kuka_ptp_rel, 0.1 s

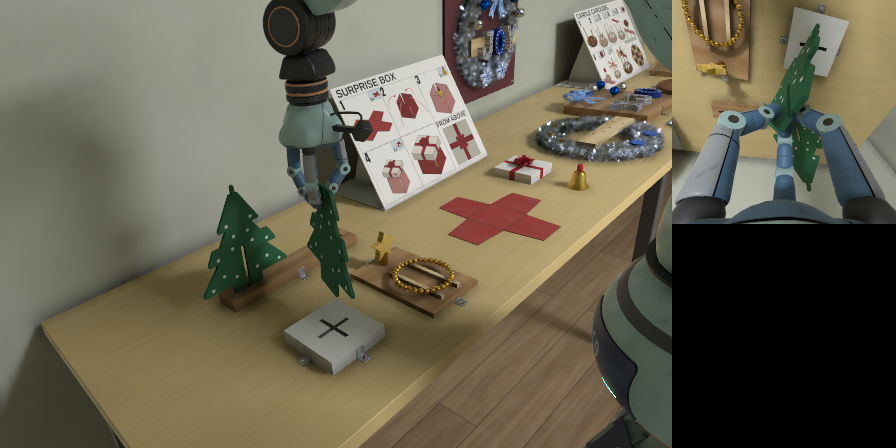R joints 17 22 102 5 48 -55, 458 -138 985, 1 2 -100, 83 56 2, 1, tips 0 -12 147, 5 5 146, -6 5 145. Torso joints 282. Base. Camera 273 562 1309, 20 -87 -46, -98 -18 -10

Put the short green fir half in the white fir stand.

PTP_REL {A1 -1.48, A2 -0.48, A3 1.05, A4 -0.55, A5 -0.62, A6 -1.92}
GRIP(8.3)
